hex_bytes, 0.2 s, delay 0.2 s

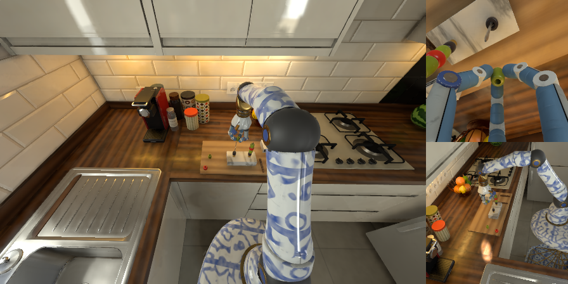R 131 512 517, 0 100 1, -53 0 85, 15, tips 0 -15 146, 14 9 146, -13 8 146. Base. Camera 1547, 0 72 69, 100 0 0

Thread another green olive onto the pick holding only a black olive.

9017617037FB7FA735FF4800800800800800800800800800800800800
